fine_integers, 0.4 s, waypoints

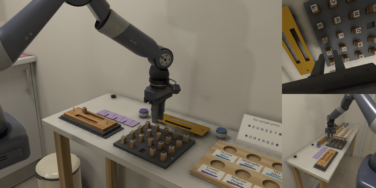R 572 -217 63, 0 0 -100, -99 -14 0, 26. Camera -95 -801 493, 66 66 -36, 71 -70 1
57172,-21673,6279,23682,-20631,-61,2556

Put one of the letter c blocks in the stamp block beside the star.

57305,-21934,3342,23675,-20635,40,2556
